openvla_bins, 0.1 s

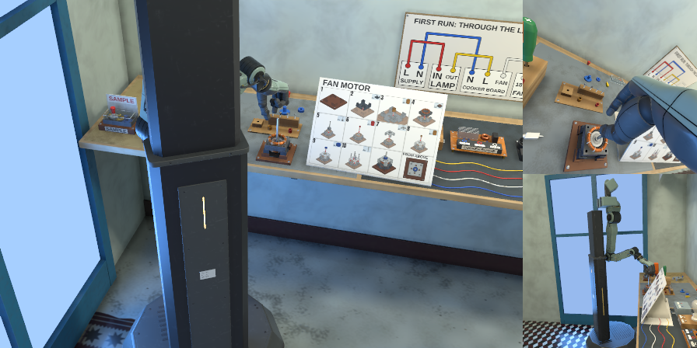R 33 -211 2057, 4 76 65, 58 -55 61, 11, tips 19 35 149, 20 78 150, 8 53 89, -13 48 79. Base. Camera 1183, 1 -81 -58

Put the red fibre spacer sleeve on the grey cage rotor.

125 124 139 131 135 137 26 128 128 128 128 128 128 128 128 128 128 128 128 128 128 128
